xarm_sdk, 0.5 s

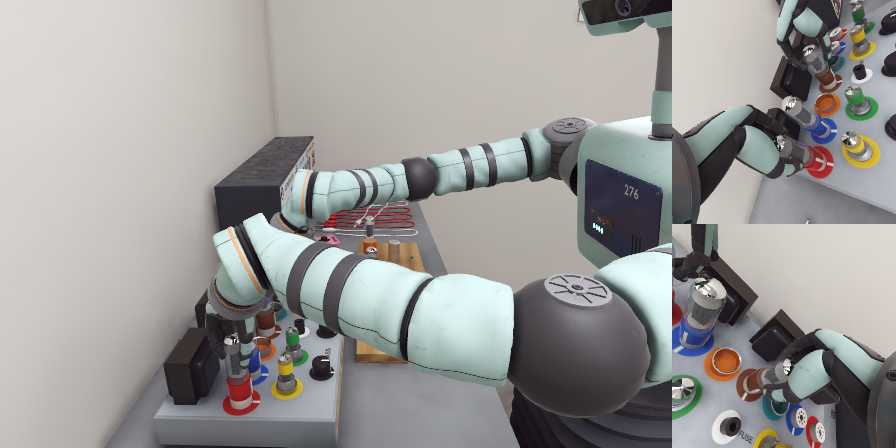R 662 -19 131, 0 1 -100, 100 -7 0, 33, tips 13 14 104, 18 60 105, 3 59 105. L 663 147 138, -1 -1 -100, -74 67 0, 25, tips 12 -17 104, 17 -56 105, 2 -55 105. Base. Camera 493 615 494, 6 -94 -35, -100 -5 -3
right.set_servo_cartesian([661.9, -19.3, 130.5, -179.9, -0.5, 86.1])
right.set_gripper_position(346)
right.move_thumb(13.4, 14.2, 104.4)
right.move_index(17.8, 60.2, 105.4)
right.move_middle(2.9, 59.2, 105.0)
left.set_servo_cartesian([663.3, 146.8, 137.9, 179.8, -0.5, -132.2])
left.set_gripper_position(267)
left.move_thumb(12.2, -17.4, 104.5)
left.move_index(16.7, -56.0, 105.5)
left.move_middle(2.5, -54.8, 104.9)
base.move(0.0, 0.0, 0.0)

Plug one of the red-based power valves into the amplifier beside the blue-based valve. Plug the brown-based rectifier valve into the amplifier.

right.set_servo_cartesian([662.2, -19.8, 129.2, -179.9, -0.5, 86.0])
right.set_gripper_position(485)
right.move_thumb(12.3, 9.9, 104.4)
right.move_index(17.8, 67.9, 105.4)
right.move_middle(2.8, 68.0, 105.0)
left.set_servo_cartesian([663.6, 147.1, 136.8, 179.8, -0.6, -132.2])
left.set_gripper_position(413)
left.move_thumb(12.1, -13.3, 104.5)
left.move_index(17.0, -64.5, 105.5)
left.move_middle(3.5, -64.6, 104.9)
base.move(0.0, 0.2, 0.0)
